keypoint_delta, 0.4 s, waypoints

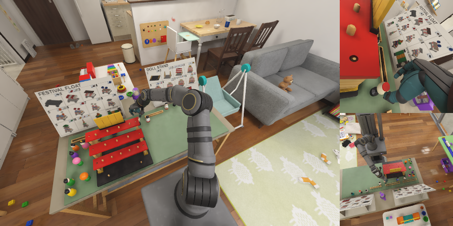R -216 623 539, 0 100 -1, -94 1 33, 25, tips 13 13 105, 13 65 105, 5 37 63. Base. Camera 728, 0 74 67, 100 0 0

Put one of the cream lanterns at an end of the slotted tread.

R500536497505501502496501504t500500500i500500500m500500500 B500500500
